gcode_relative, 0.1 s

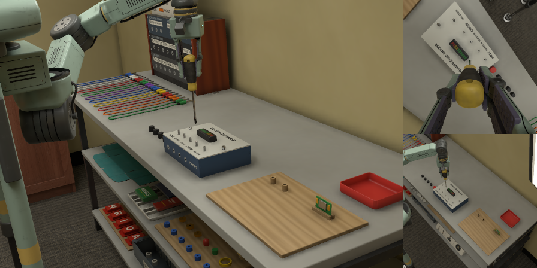R 651 75 256, 0 0 -100, -73 68 0, 30. Base. Camera -8 -1182 576, 44 83 -34, 86 -50 -8

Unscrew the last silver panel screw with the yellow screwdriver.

G91 G1 X-0.2 Y7.8 Z-0.2 A-0.1 B0.0 C-10.0 S18.8
